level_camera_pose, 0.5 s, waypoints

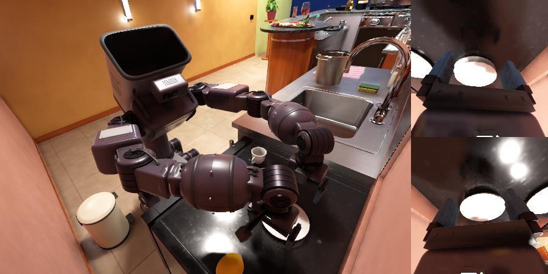R 131 500 277, 4 100 5, -71 -1 70, 94. L 255 501 401, -4 100 -5, 70 0 -71, 94. Camera 570, -5 58 82, 100 9 0
R533625319504600505429499570094 L564625350496600495570500429094

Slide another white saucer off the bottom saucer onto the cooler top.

R534635318504600504429500570080 L562636346496600495571500429080
